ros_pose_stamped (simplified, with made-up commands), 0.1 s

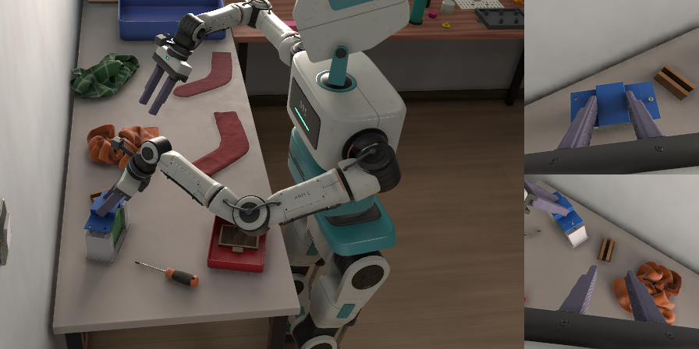R 482 -337 277, 52 16 -84, 29 -96 0, 50. L 647 -92 143, 51 -25 -82, -44 -90 0, 48. Base. Camera 732 1296 1403, -27 -72 -64, -95 30 7
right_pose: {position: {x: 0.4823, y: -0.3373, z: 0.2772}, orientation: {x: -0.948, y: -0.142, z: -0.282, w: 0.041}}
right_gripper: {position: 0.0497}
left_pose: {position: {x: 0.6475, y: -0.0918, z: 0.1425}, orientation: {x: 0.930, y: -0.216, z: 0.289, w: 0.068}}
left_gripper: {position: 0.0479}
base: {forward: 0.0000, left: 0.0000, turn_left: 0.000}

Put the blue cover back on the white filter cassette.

right_pose: {position: {x: 0.4823, y: -0.3373, z: 0.2772}, orientation: {x: -0.948, y: -0.142, z: -0.282, w: 0.042}}
left_pose: {position: {x: 0.6474, y: -0.0918, z: 0.1345}, orientation: {x: 0.930, y: -0.215, z: 0.291, w: 0.068}}
left_gripper: {position: 0.0412}
base: {forward: 0.0001, left: 0.0000, turn_left: 0.000}
